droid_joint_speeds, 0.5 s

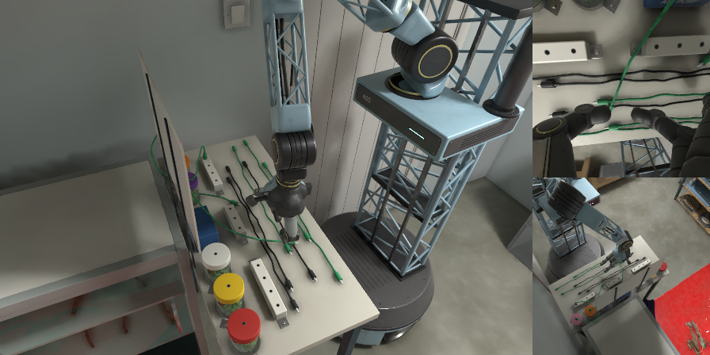R joints 19 48 41 125 110 -37 -3, 561 115 916, 2 -8 -100, -18 -98 8, 29, tips 0 -27 158, 30 124 157, 0 25 160, -30 125 157. Torso joints 625. Camera 910 665 1678, -36 -65 -67, -88 47 1

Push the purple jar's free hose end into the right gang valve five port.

[-0.03, 0.17, 0.01, -0.06, 0.09, -0.05, -0.12, 0.81, 0.000, 0.000, 0.000, 0.000, 0.000, 0.000, 0.000, 0.000, 0.000, 0.000, 0.000, 0.000, -0.001]
